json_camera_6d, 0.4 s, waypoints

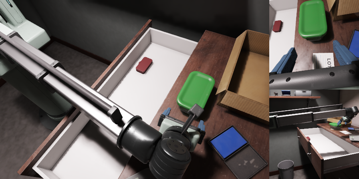R 155 93 523, 39 -22 89, 89 34 -31, 94. Camera 757, -9 -53 -84
{"arm": {"position": [0.155, 0.093, 0.523], "rotation": [0.240, -0.914, -0.326, 0.887, 0.343, -0.308], "gripper": 0.094}}

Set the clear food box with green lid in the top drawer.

{"arm": {"position": [0.198, 0.070, 0.620], "rotation": [0.239, -0.912, -0.334, 0.888, 0.345, -0.305], "gripper": 0.094}}
